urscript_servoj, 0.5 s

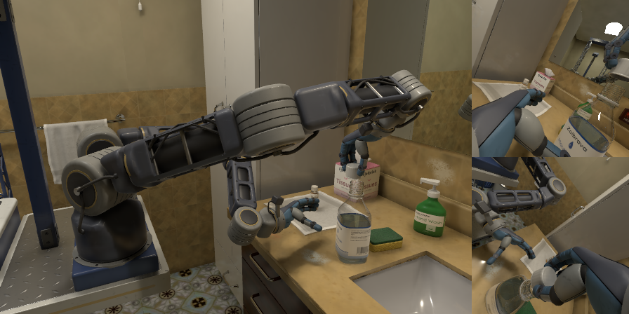R joints 46 68 76 59 -27 86 -83, 763 -227 250, -1 1 -100, -3 100 1, 30, tips 13 17 104, 17 60 106, 4 60 106, -10 53 102. L joints 3 90 62 110 6 -110 20, 715 -172 110, 83 -53 -18, -55 -83 -8, 81, tips 13 26 94, 17 -104 95, 4 -104 96, -10 -105 93. Torso joints 549. Camera 208 -820 519, 37 88 -29, 92 -39 -3
servoj([0.8104, 1.1796, 1.3333, 1.0246, -0.4705, 1.5024, -1.4516]) # right
rq_move(159) # right
set_thumb([0.013, 0.017, 0.104]) # right
set_index([0.017, 0.060, 0.106]) # right
set_middle([0.004, 0.060, 0.106]) # right
set_ring([-0.010, 0.053, 0.102]) # right
servoj([0.0500, 1.5760, 1.0842, 1.9263, 0.0992, -1.9115, 0.3532]) # left
rq_move(0) # left
set_thumb([0.013, 0.026, 0.094]) # left
set_index([0.017, -0.104, 0.095]) # left
set_middle([0.004, -0.104, 0.096]) # left
set_ring([-0.010, -0.105, 0.093]) # left
set_torso([0.549])

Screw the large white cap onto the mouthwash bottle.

servoj([0.7487, 1.2020, 1.3211, 0.9143, -0.4863, 1.5765, -1.5148]) # right
rq_move(207) # right
set_thumb([0.015, 0.038, 0.099]) # right
set_index([0.017, 0.046, 0.102]) # right
set_middle([0.004, 0.052, 0.103]) # right
servoj([0.0070, 1.5818, 1.0971, 1.8967, 0.1130, -1.9267, 0.3457]) # left
set_index([0.017, -0.104, 0.094]) # left
set_middle([0.004, -0.104, 0.095]) # left
